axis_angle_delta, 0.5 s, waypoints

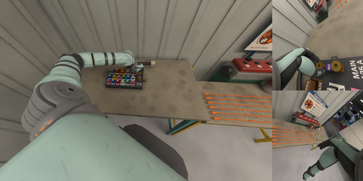R 356 -472 398, 0 0 -100, 91 -42 0, 81, tips 13 -10 103, 18 89 104, 3 90 105. L 508 327 69, -1 1 -100, -94 34 2, 18, tips 13 -24 104, 17 -56 106, 3 -54 105. Base. Camera 66 42 599, 45 33 -83, 57 -82 -2

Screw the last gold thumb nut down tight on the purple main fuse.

right position: 0.0 0.0 0.0; rotation: -0.18 -0.98 -0.04 0.3
left position: 0.1 0.2 0.1; rotation: -0.01 -0.01 -1.00 58.2; gripper: 0.4; thumb: 0.1 -1.3 -0.4; index: -0.1 1.4 -0.4; middle: 0.0 0.4 -0.1
base: 0.0 0.1 0.0
